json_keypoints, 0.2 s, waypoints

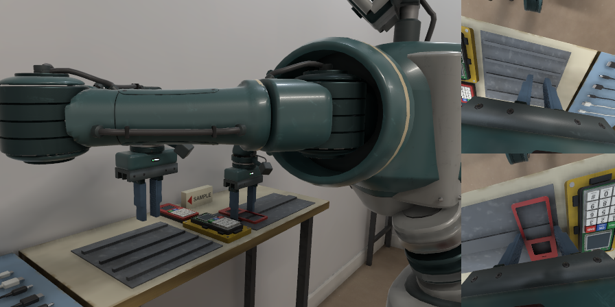R 424 -99 23, 0 0 -100, 0 100 0, 60. L 404 224 105, 0 0 -100, 0 100 0, 21. Base. Camera -149 642 341, 63 -76 -17, -76 -65 2
{"right": {"points": [424.2, -99.3, 143.1, 424.5, -138.8, 23.0, 424.1, -59.2, 23.2]}, "left": {"points": [404.1, 224.4, 224.7, 404.0, 244.9, 104.7, 403.8, 203.9, 104.7]}, "base": [0.0, 0.0, 0.000]}

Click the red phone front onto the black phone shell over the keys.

{"right": {"points": [423.8, -98.6, 145.1, 424.3, -135.6, 24.9, 423.9, -60.6, 25.3]}, "left": {"points": [403.8, 224.4, 224.6, 403.9, 245.0, 104.6, 404.0, 203.9, 104.6]}, "base": [-0.5, -0.2, 0.000]}
